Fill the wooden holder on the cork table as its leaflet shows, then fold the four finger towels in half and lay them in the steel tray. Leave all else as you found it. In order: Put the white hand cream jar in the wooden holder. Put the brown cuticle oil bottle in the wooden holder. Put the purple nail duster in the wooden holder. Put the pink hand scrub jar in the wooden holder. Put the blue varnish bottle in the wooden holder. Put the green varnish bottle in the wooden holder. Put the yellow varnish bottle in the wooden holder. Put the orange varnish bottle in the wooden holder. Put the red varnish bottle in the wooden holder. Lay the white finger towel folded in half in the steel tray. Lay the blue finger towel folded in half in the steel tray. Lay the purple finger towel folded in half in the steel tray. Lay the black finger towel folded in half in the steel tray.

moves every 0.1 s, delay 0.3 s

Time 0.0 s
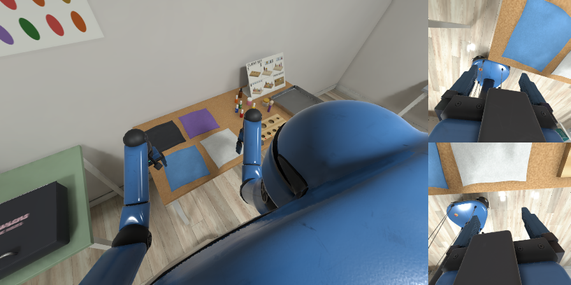C552 R543682384500600500578500563094e538649308 L431669340500600500578500563094e443634265 E461552

hold
B500499500
B501496500
R500500500 B502492499
L501500501 B502488499
B502484499
B503480499
B505477498
B505473498
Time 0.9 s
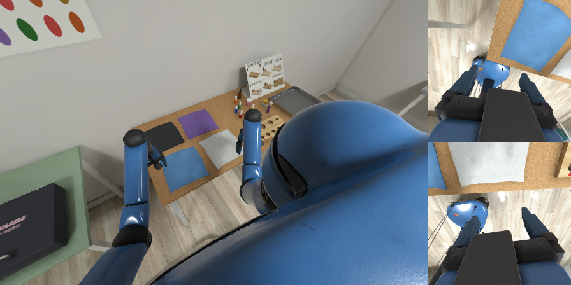C552 R543682384500600500578500563094e539649309 L431669340500600500578500563094e444634266 E461552

B505469498
B506466498
B507463497
B507460497
B508457497
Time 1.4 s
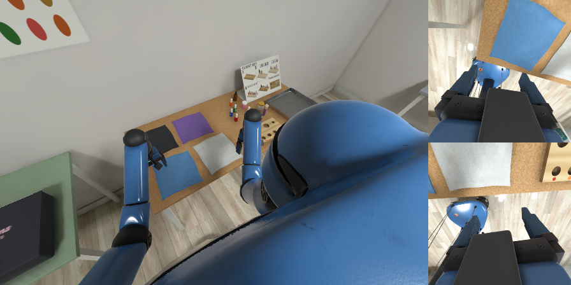C552 R543682384500600500578500563094e538649308 L432669340500600500578500563094e443634265 E461552

B508453497
B509450497
B509448497
B510446496
B510444496
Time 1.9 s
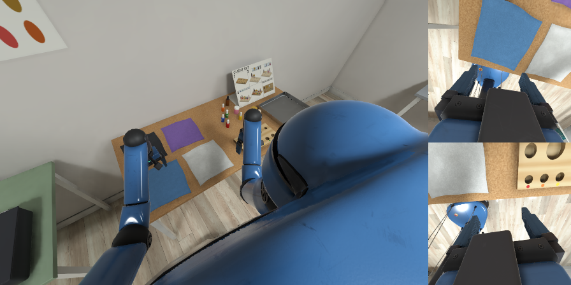C552 R543682384500600500578500563094e540649311 L431669340500600500578500563094e445634267 E461552

B510442496
B510441496
B511439496
B511438495
B511436495
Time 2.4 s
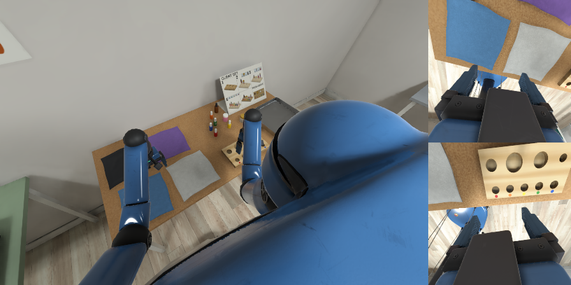C552 R543682384500600500578500563094e538649308 L431669340500600500578500563094e443634265 E461552

B511436496
B511435496
B511435495
B512434495
B512435496
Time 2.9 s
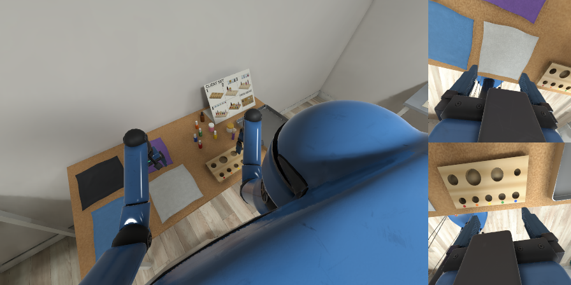C552 R543682384500600500578500563094e538649308 L431669340500600500578500563094e443634265 E461552

B511435496
B511436495
B511437495
B511438496
B511439496
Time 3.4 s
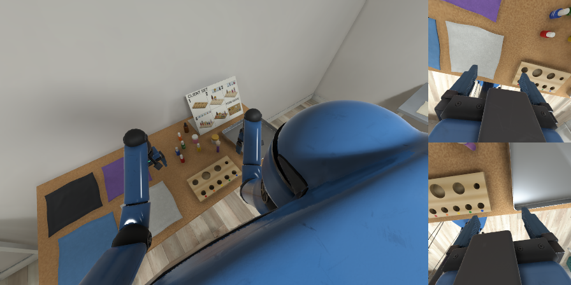C552 R543682384500600500578500563094e540649310 L431669340500600500578500563094e445634267 E461552

B511440496
B510443496
B510445496
B509447496
B509449497
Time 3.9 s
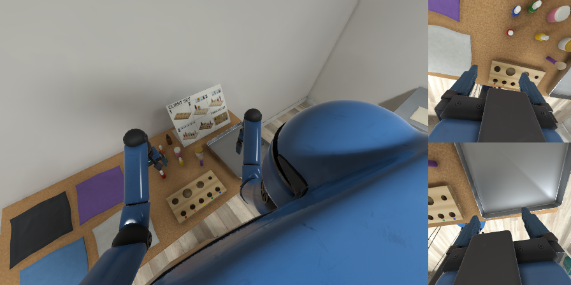C552 R543682384500600500578500563094e540649310 L431669340500600500578500563094e445634267 E461552

B509451497
B508454497
B507457497
B507461497
B507464497
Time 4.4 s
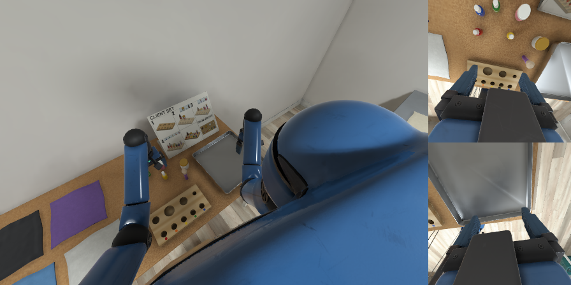C552 R543682384500600500578500563094e537649308 L431669340500600500578500563094e443634265 E461552

B506467497
B505470498
B504474499
B504477499
B504481498
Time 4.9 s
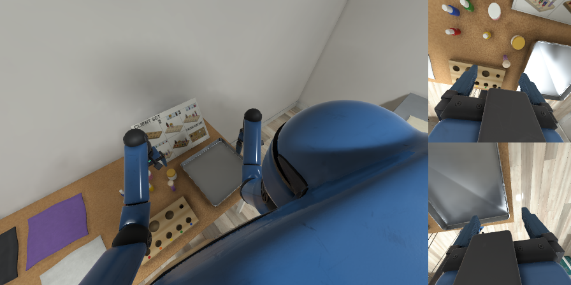C552 R543682384500600500578500563094e537649308 L431669340500600500578500563094e443634264 E461552

B503485499
B502489499
B501493499
hold
hold
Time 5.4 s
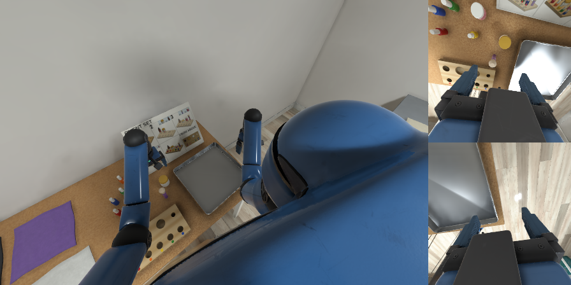C552 R543682384500600500578500563094e537649308 L431669340500600500578500563094e442634264 E461552

hold
hold
hold
hold
E505501
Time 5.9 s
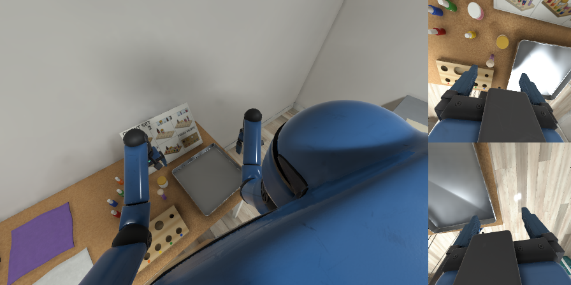C552 R543682384500600500578500563094e538649308 L431669340500600500578500563094e443634265 E461552

E526504
E558509
E590514
E610517
E612517
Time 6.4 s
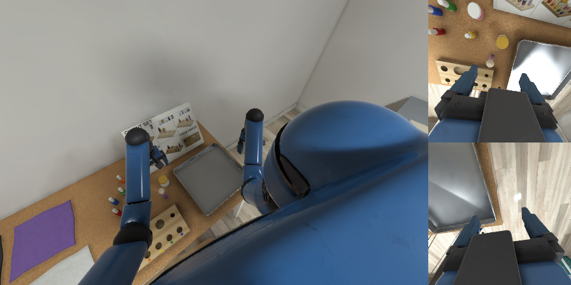C553 R552682381500600500581500559094e542649306 L438669344500600500581500558094e445634268 E465553

E595514
E563509
hold
hold
hold
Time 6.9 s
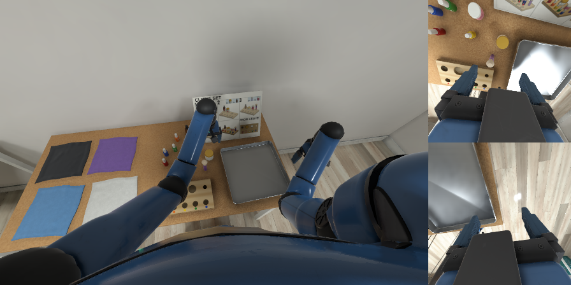C557 R617681339500600500599500512094e572647278 L499668362500600500599500512094e469633292 E494557

hold
hold
hold
L500506502501500500497
L500514505502500500492
L500522508502500500500
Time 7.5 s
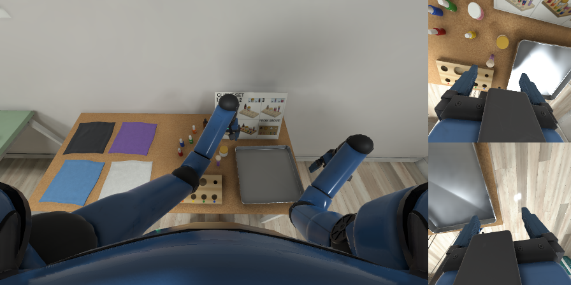C558 R628680326500600500600500501094e577647270 L514667362500600500600500501094e476632296 E500558

L501529511503500500486
L501536513504500500500
L501540514505500500493
L501541513505500500500
L501541511504500500500
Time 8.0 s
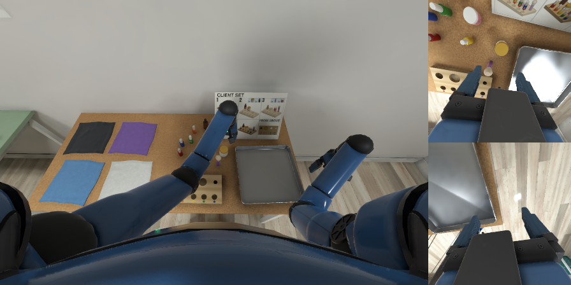C558 R628680326500600500600500501094e577647270 L514679366500600504600500501078e475633295 E500558

L500536507503500499500
L500529504
L500521502
L500513501501500500500
L500506500
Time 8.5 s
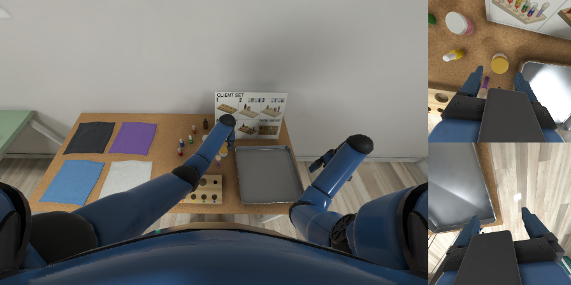C558 R628680326500600500600500501094e577647270 L514700371500600510600500501071e476632296 E500558

hold
hold
L500504499
L500508499
L500513500
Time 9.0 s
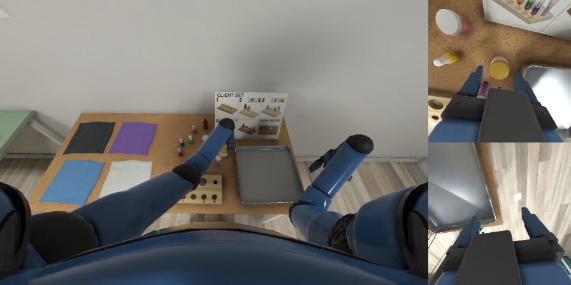C558 R628680326500600500600500501094e577647270 L515705372500599511600500501071e476631297 E500558

L501516500
L501517500
L500516499
L500512500
L500507500
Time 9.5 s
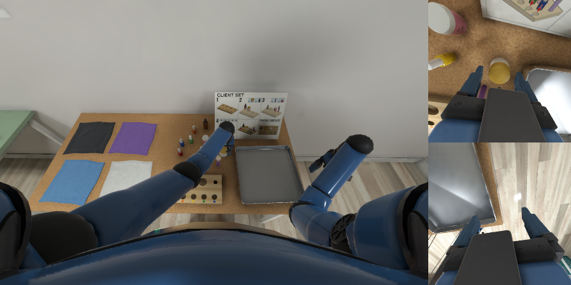C558 R628680326500600500600500501094e577647270 L515712372500599510600500501071e477629299 E500558

L500503499
hold
hold
L500499500500500500460
L500500500500500500460
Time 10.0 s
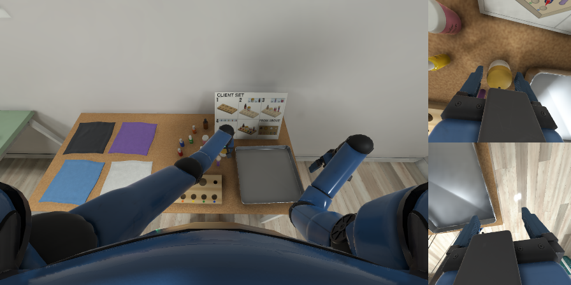C558 R628680326500600500600500501094e577647270 L515717371500599511600500501071e479627301 E500558

L500500500500500500460
hold
L500499500500500500460
L500499500500500500460
L500499500500500500490
L500499500500500500490
L500499500500500500490
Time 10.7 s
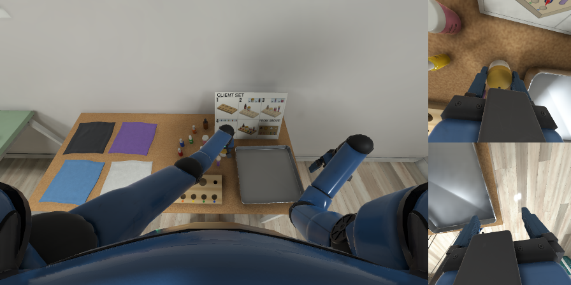C558 R628680326500600500600500501094e577647270 L515717371500599511600500501052e479627301 E500558

hold
hold
L500500500
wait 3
L500492499
L500483500
L500474500
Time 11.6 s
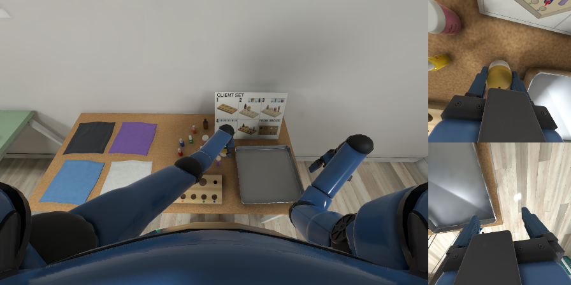C558 R628680326500600500600500501094e577647270 L515717372500599510600500501051e479626302 E500558

L499466499
L499458499
L499453499
L497456497
L492462493
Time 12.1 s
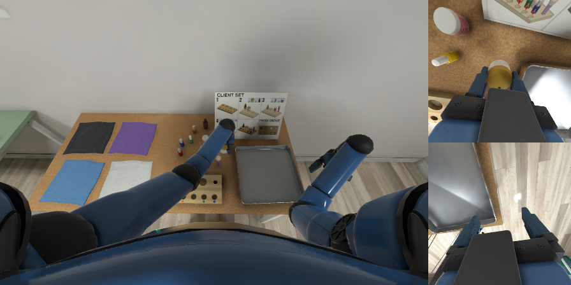C558 R628680326500600500600500501094e577647270 L515704372500599511600500501051e476631297 E500558

L482474484
L473486475
L467494470
L464498467
L463500466
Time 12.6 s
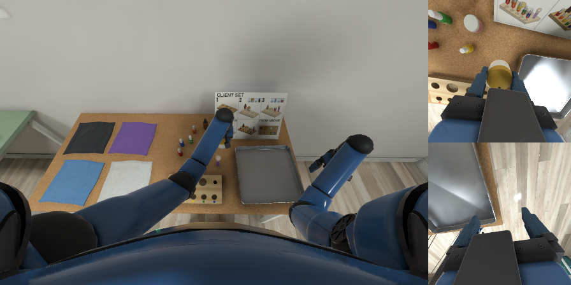C558 R628681326500600500600500501094e577647270 L509684366500599511600500501051e472636292 E500558

L464502467
L465506467
L464509467
L464512467
L465514468
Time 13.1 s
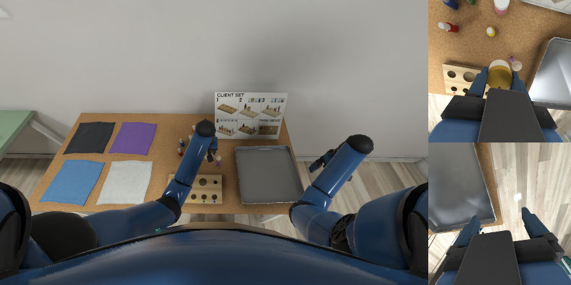C558 R629680326500600500600500501094e577647270 L491683349500599511600500501051e460647274 E500558

L465515468
L467515469
L472520474500500500500
L479526480
L488529488
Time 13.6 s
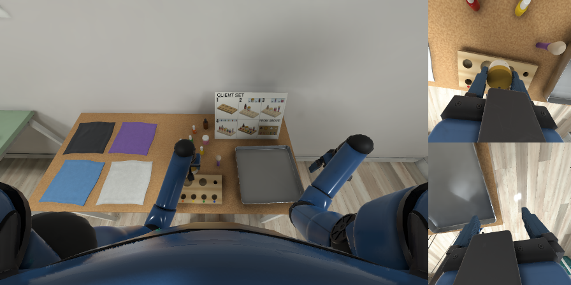C558 R629680326500600500600500501094e577647270 L470691329500599511600500501051e448653248 E500558

L495528496
L499522499
L500514500
L500506500
hold
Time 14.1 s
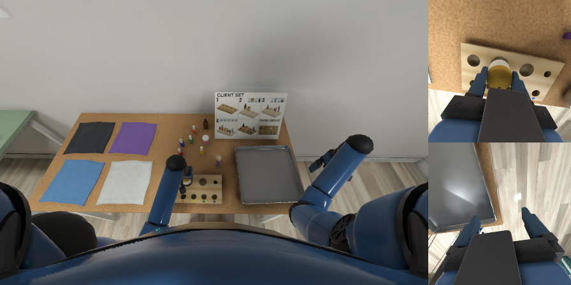C558 R629680326500600500600500501094e577647270 L463705323500599510600500501051e446653239 E500558

hold
L500500499
L500502499
L501504500
L501505500
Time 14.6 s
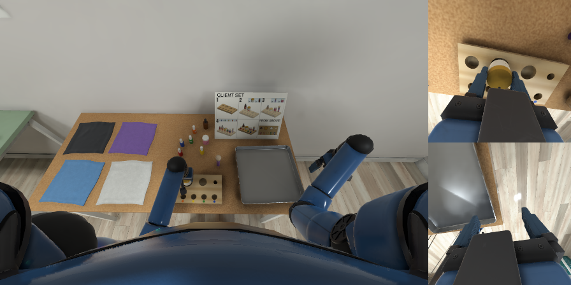C558 R628680326500600500600500501094e577647270 L463708323500599511600500501051e446653239 E500558

L500505500
L500505499
L500505499
L500505500
L500505500
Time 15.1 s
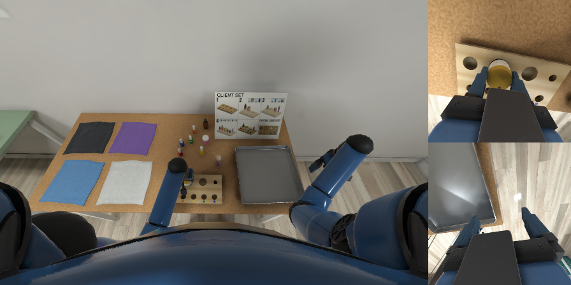C558 R628680326500600500600500501094e577647270 L464710323500599511600500501051e446653239 E500558

L500505500
L500505500
L500505500
L500504500
L500504500
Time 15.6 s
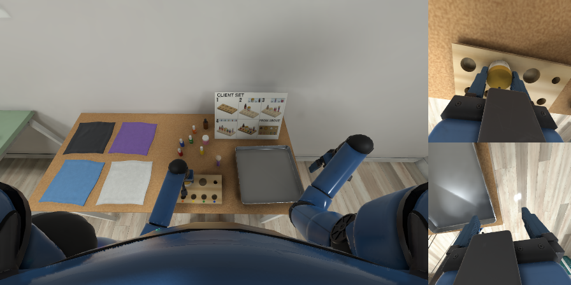C558 R628680326500600500600500501094e577647270 L464713323500599511600500501051e446653239 E500558

L500505500
L500499500
hold
hold
L500500500
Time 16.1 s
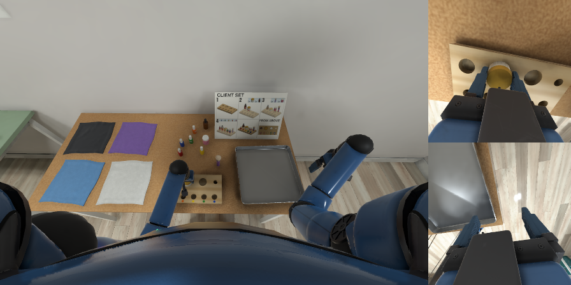C558 R628680326500600500600500501094e577647271 L464715323500599511600500501051e445653239 E500558

hold
hold
L500500499500500500514
hold
hold
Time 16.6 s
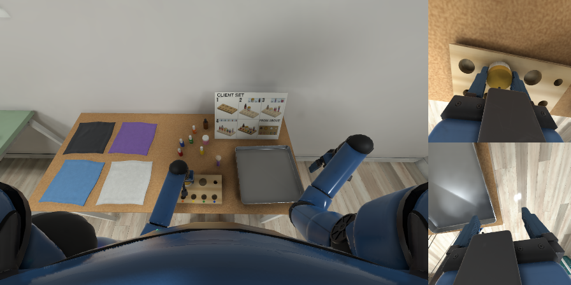C558 R628680326500600500600500501094e577647270 L464715323500599511600500501051e446653239 E500558

hold
hold
hold
L500492500
L500483501
L500474502
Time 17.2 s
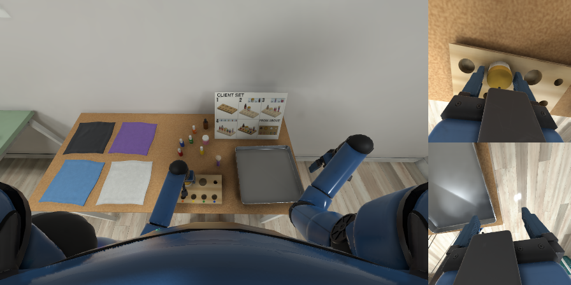C558 R628680326500600500600500501094e577647270 L464715323500599511600500501065e446653239 E500558

L500467504500501500496
L501463511501502500500
L502462520503502500489
L503464530505503500500
L504468537506505500496
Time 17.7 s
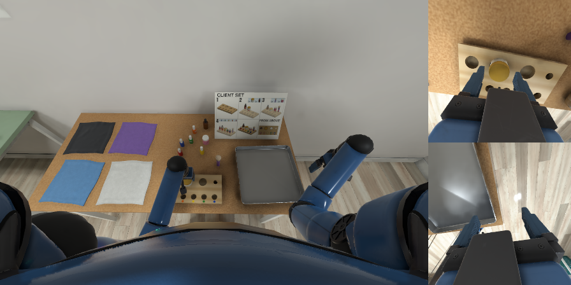C558 R628680326500600500600500501094e577647270 L464705324500599511600500500065e446653240 E500558

L505475541506506500500
L507482544506506499500
L510489547507506499500
L512494548507506498496
L513496549507506498500
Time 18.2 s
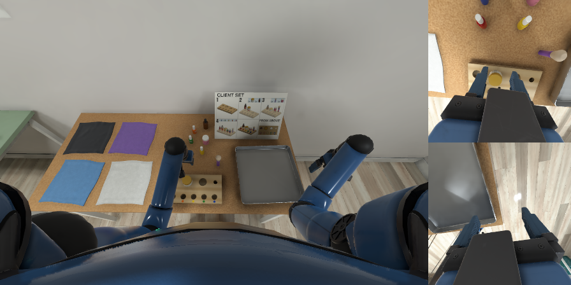C558 R628680326500600500600500501094e577647270 L465686341502598520600500492050e449652254 E500558

L513497550507505498500
L513498549507506498500
L513498549508506498497
L513497550508506498500
L513497549508506498500
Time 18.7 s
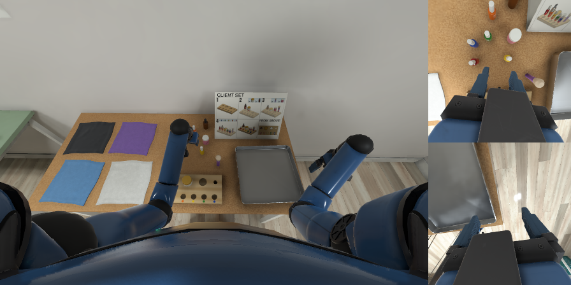C558 R628680326500600500600500501094e577647270 L472683368507595531598498481046e453648274 E500558

L512498549508506498500
L512498549507506498496
L513497549507506498500
L513497548507506498500
L511498541507505498500
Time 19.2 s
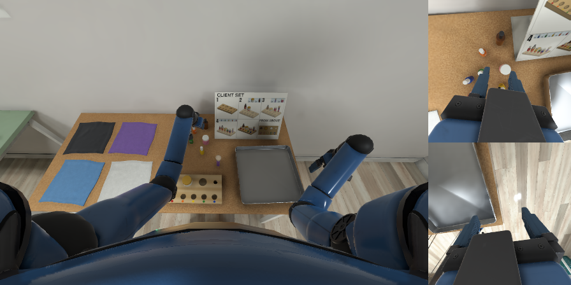C558 R628680326500600500600500501094e577647270 L479682395515589542595499470043e456640292 E500558

L509498533506504498500
L507499523504503499500
L504499514503502500497
L502500506501501500497
hold
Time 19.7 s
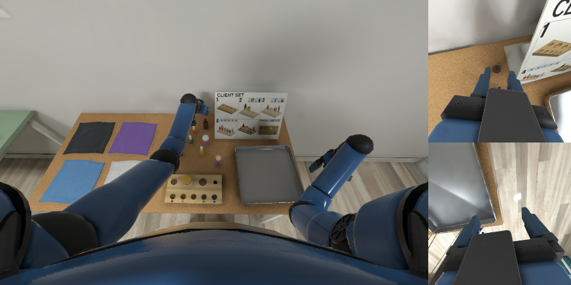C558 R628680326500600500600500501094e577647270 L485680420523583551591500459039e458622313 E500558

L500500500500500500497
L500500499500500500497
hold
hold
hold
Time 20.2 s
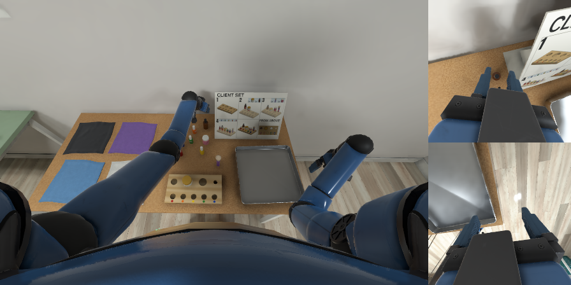C558 R628680326500600500600500501094e577647270 L486680423524582552591500458036e459620315 E500558

R500502500 L500502500
R500508500e500509500 L500508500e500509499
R500516499e500518500 L500516500e500519499
R500523500e500522500 L500523500e500523499
R500526500e499522499 L500525501e500521500
R500525500e499522499 L500525500e500521500
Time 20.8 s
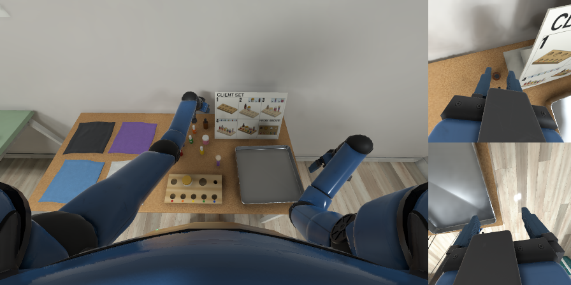C558 R629681326500600500600500501094e577648270 L486681423524582552591500458036e459622315 E500558

R500522500e500521500 L500522500e500521500
R500517500e501520501 L500517500e500522499
R499509500e501515501 L500509500e499518498
hold
R500499499
